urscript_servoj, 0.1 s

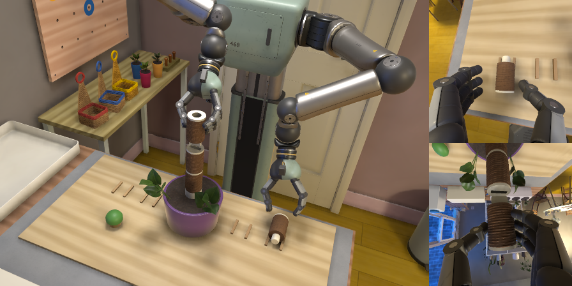R joints 122 16 -108 119 -70 -31 92, 601 0 359, 80 14 -59, -17 99 0, 41, tips 0 -29 144, 23 26 146, 0 30 146, -23 28 146. L joints 97 42 -124 122 -67 -48 -104, 533 263 97, 57 21 -79, 3 -97 -23, 65, tips 0 42 144, 23 -40 146, 0 -41 146, -23 -40 146. Torso joints 788. Base. Camera 1365 311 901, -77 -26 -59, -36 93 6
servoj([2.1282, 0.2836, -1.8848, 2.0696, -1.2186, -0.5438, 1.6107]) # right
rq_move(172) # right
set_thumb([0.000, -0.029, 0.144]) # right
set_index([0.023, 0.026, 0.146]) # right
set_middle([0.000, 0.030, 0.146]) # right
set_ring([-0.023, 0.028, 0.146]) # right
servoj([1.6873, 0.7269, -2.1720, 2.1263, -1.1676, -0.8407, -1.8110]) # left
rq_move(123) # left
set_thumb([0.000, 0.042, 0.144]) # left
set_index([0.023, -0.040, 0.146]) # left
set_middle([0.000, -0.041, 0.146]) # left
set_ring([-0.023, -0.040, 0.146]) # left
set_torso([0.788])
set_base([0.000, 0.000, 0.0000])

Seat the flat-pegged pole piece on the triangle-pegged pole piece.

servoj([2.1179, 0.2894, -1.8886, 2.0732, -1.2103, -0.5540, 1.6101]) # right
rq_move(201) # right
set_thumb([0.000, -0.006, 0.136]) # right
set_index([0.023, 0.015, 0.143]) # right
set_middle([0.000, 0.014, 0.143]) # right
set_ring([-0.023, 0.015, 0.143]) # right
servoj([1.6874, 0.7266, -2.1721, 2.1266, -1.1682, -0.8413, -1.8102]) # left
rq_move(122) # left
set_thumb([0.000, 0.043, 0.144]) # left
set_index([0.023, -0.041, 0.146]) # left
set_base([0.000, 0.000, 0.0002])
